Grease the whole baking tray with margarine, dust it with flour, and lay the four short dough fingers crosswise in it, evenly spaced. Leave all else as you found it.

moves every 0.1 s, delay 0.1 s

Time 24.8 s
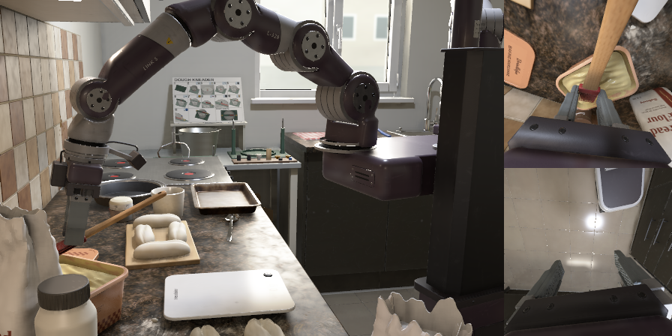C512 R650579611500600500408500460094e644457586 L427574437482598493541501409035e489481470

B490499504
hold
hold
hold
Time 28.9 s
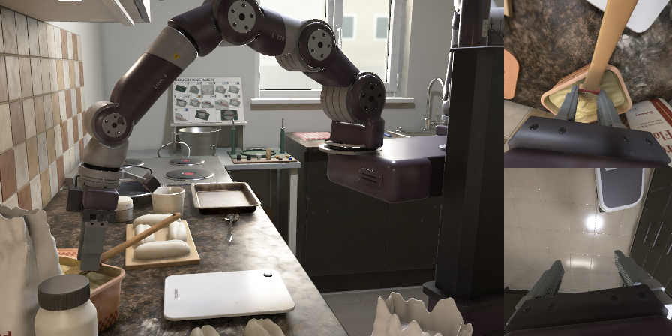C512 R648579609499600498409498459076e644457584 L432582437483598492541500409035e490482468

R456501492495497508460 L512473518499505499500
R448501490494496510466 L520482533499510497500
R443500489494496512500 L526489542499513496500
R442500490494496513500 L529493546500513495500
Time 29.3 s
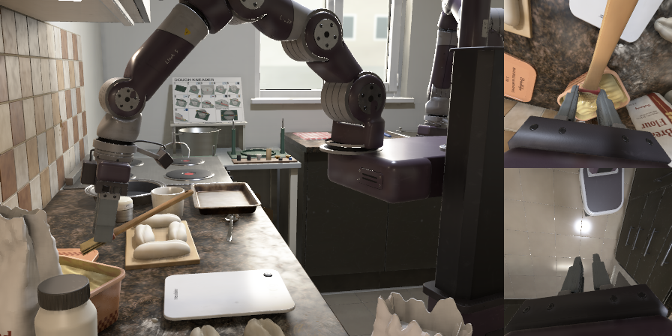C512 R627579605487599490412484455020e635458585 L439573449484598492529497404035e495470475

R442499489493495513500 L530496547500514495500
R442499488493495512500 L531497547500514495500
R442499488493496512500 L531497547500514495500
R443498488493496513500 L530496547500514495500
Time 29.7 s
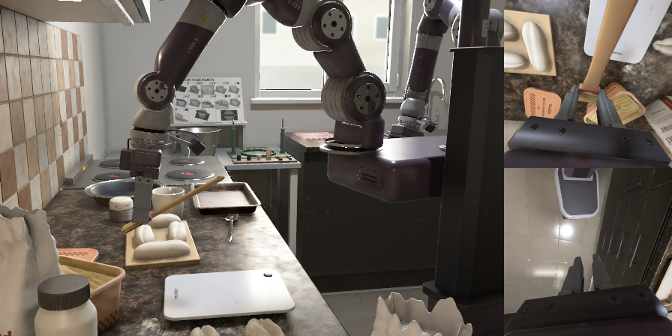C512 R602580601474594480419467452020e624461587 L452572468489599494509495401035e501462485

R443498488493496513500 L530496547500514495500
R444498488493496513500 L530496547500514495500
R443498488493496513500 L531496547500514495500
R444498489494497513500 L531497546500514495500
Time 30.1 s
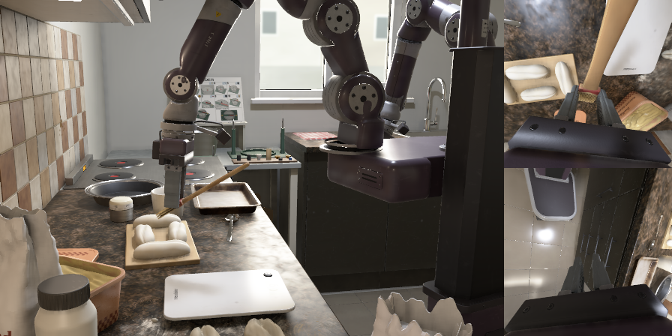C512 R578580596460586469428450452020e613467588 L464571488494600494489493401035e507456496

R445498488494497512500 L530497547500514495500
R448497489494496511500 L530496547500514495500
R455497490494497510500 L531496547500514495500
R464498492495498509500 L531496546500514496500
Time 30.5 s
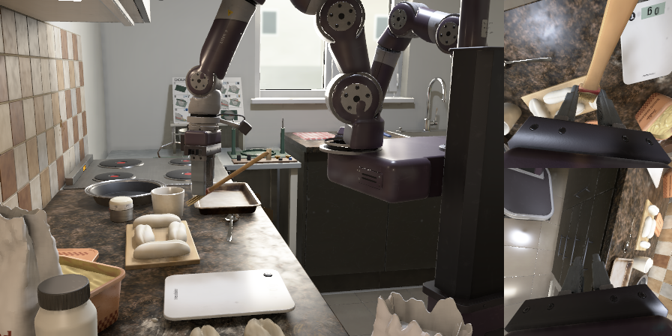C512 R554579591450576459440435454020e603473589 L478569510500600492466493406035e513453507

R474498494497498507500 L531496546500514495500
R483498496498499505500 L532496546500514495500
R492498498 L531496546501514495500
L531497546501514495500
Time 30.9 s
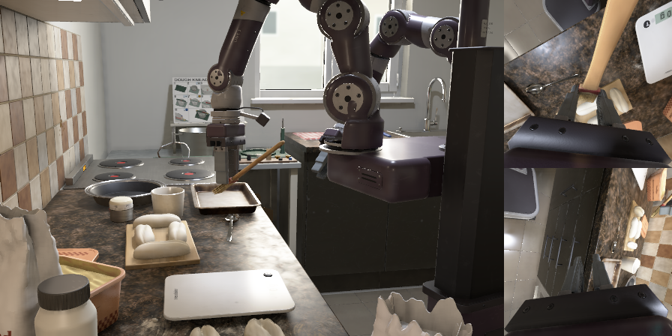C512 R547579590447572456444431455020e599477589 L489568527503599490450493414035e519451517

R501499499500500501500 L531497546500514495500
L531496546500514495500
L529496545501513495500
L527496542501513495500
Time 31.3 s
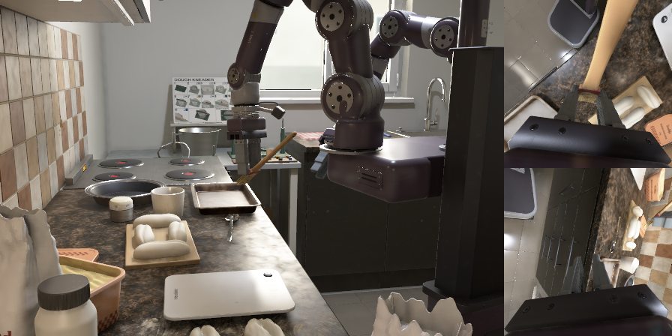C512 R547579590446572456444430455020e599477589 L502567548508599488432496427035e525451527

L524497535500511496500
L520498529500509496500
L515498521501506497500
L510498514501504498500
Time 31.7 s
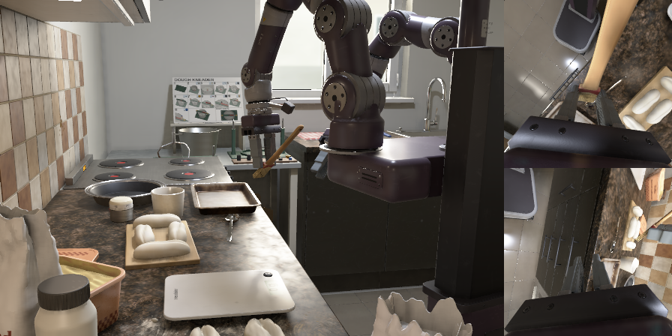C512 R547579590446572456444430455020e599477589 L509566558510599486424499435035e527453533

L506499507
L502499502
hold
hold
